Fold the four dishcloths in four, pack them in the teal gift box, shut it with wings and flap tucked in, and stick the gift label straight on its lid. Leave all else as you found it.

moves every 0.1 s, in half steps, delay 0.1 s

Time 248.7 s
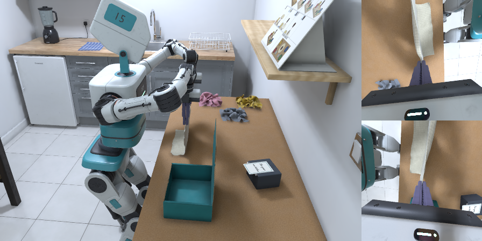C527 R513668569500600500600500492002e494602496 L518668630500600500400500508003e490606700

R551534496 L554534496
R551534496 L551534496
R551532496 L550532495
R550532495 L550532495
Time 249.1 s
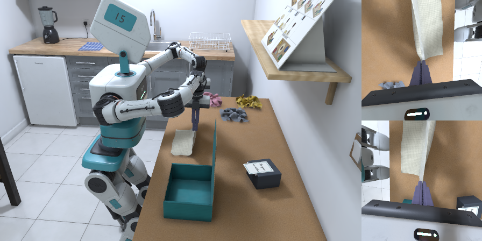C527 R524675569500600500600500492002e497608498 L529676629500600500400500508003e495609697

R550532495 L550532495
R553532495 L551532496
R553532495 L554532496
R553530495e511514521 L554530496
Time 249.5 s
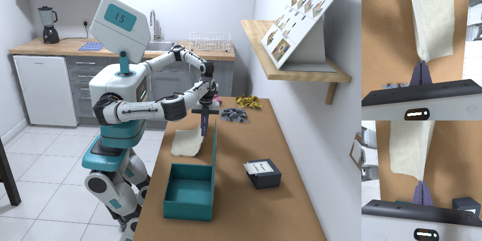C527 R535682568499600500600501492002e500613501 L540683628500600500400500508003e500612692

R550530495 L550528495
R544526497 L544526497
R539522498 L539524498
R530516497 L530518497
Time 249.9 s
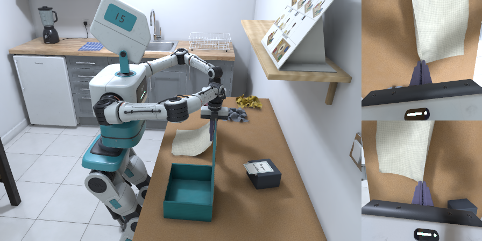C527 R546689567500600500600501492002e502617505 L551689627500600500400500508003e505616687

R520512498 L520510498
R510506499 L510504499
hold
hold
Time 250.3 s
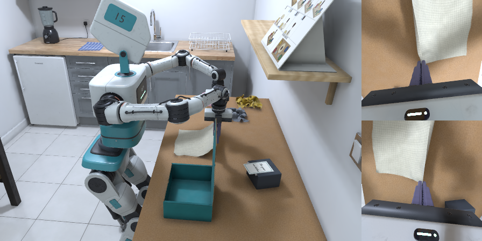C527 R550691566500600500600500492002e503619508 L555691627500600500400500508003e507617684

hold
L500500500
hold
R497498501 L497498501
R492498502 L492498502e495490504
R483496504 L485496502
R478494505 L478494505
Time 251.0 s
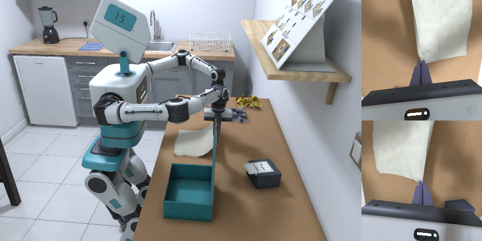C527 R549691567500600500600500492002e503619507 L554691627500600500400500508003e506617685

R475494506 L474494505
R472496507499500502500 L472496504
R471498506e495488492 L471496506
R466498505 L468498506
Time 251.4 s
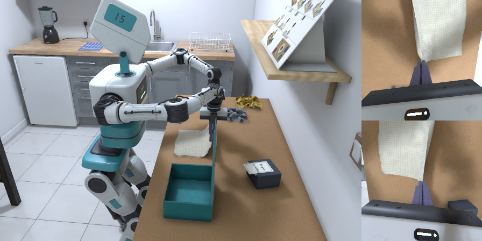C527 R544689568500600500600500492002e502618505 L548690628501600500400501508003e504616688

R464498506 L464500506
R461500506 L462500505
R459500505 L459500505
R457500504 L456500506
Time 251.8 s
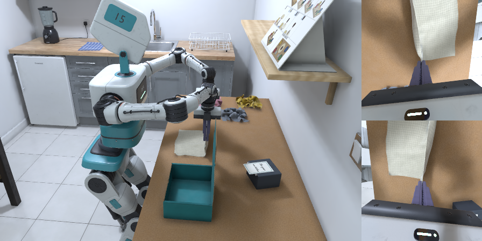C527 R536689569500600500600500492002e501616503 L541689629501600500400501508003e501616693

R456502506 L456502506
R454508507 L456508506e484498518
R454514507 L454514507e484500518
R453520504 L452520506e485504517
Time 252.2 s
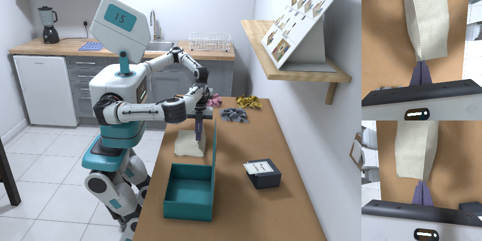C527 R526690570500600500600500492002e500616500 L531690630501600500400501508003e497616697

R455524505 L453524504
R456528506 L457526504
R457528504e501506498 L459528505
R461530502e501506498 L460530504
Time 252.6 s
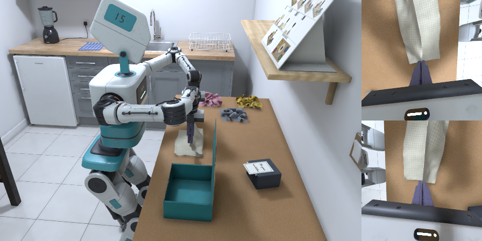C527 R516695572500600500600500492002e500617499 L521695631501600500400501508003e494617701

R463530503e501508498 L461532502
R466532502 L465534504
R467534503 L469532505499500502500
R472532504 L473532502
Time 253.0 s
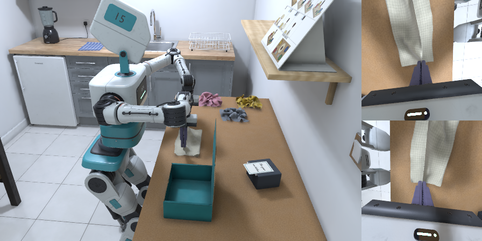C527 R508702572500600500600500492002e500619499 L513702632500600500400500508003e492620703

R477530503 L477530503
R481528500 L480528502
R484526500 L486526501
R490522501 L488522500
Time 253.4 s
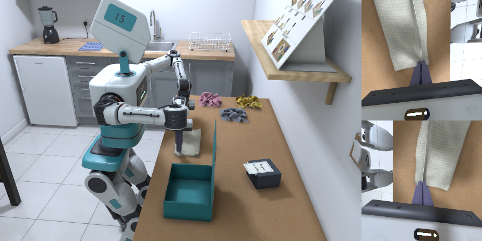C527 R503709573500600500600500492002e501623500 L508709633500600500400500508003e491624704

R494514501 L493514500
R497506501
hold
hold
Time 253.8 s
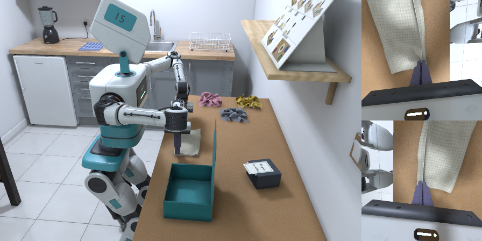C527 R501712573500600500600500492002e501625500 L506712633500600500400500508003e492625704

R496500500 L497500501
R493500500500500500510 L494500501500500500509
R490500501 L490500501
R487500502500500500522 L487500502500500500521
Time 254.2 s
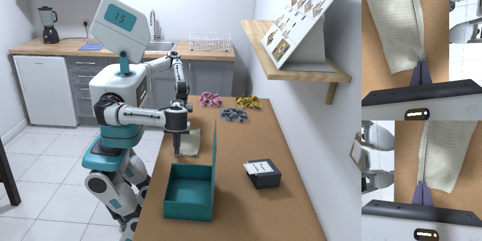C527 R500712573500600500600500492002e501625500 L505712633500600500400500508003e491625704

R487502502 L487502502
R487502502 L487502502
R488500500 L488500500
R491500499 L490500501
